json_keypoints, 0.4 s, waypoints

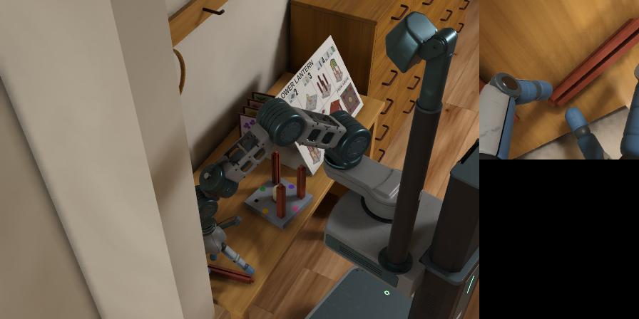R 365 438 838, 0 0 -100, -38 93 0, 29, tips 0 -24 157, 124 0 139, 0 24 157, -124 0 138. Base. Camera -423 1075 2224, 51 -51 -70, -74 -67 -6
{"arm": {"points": [364.9, 438.1, 958.1, 374.5, 415.3, 838.2, 355.9, 460.6, 838.1], "thumb": [0.0, -24.2, 157.1], "index": [123.6, 0.0, 138.6], "middle": [0.0, 23.8, 156.9], "ring": [-123.9, 0.0, 138.1]}, "base": [0.0, 0.0, 0.000]}

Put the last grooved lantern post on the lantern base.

{"arm": {"points": [364.8, 437.5, 938.3, 374.5, 415.1, 818.4, 355.9, 460.1, 818.3], "thumb": [0.0, -24.0, 157.0], "index": [123.0, 0.0, 138.8], "middle": [0.0, 23.9, 156.8], "ring": [-123.0, 0.0, 138.8]}}
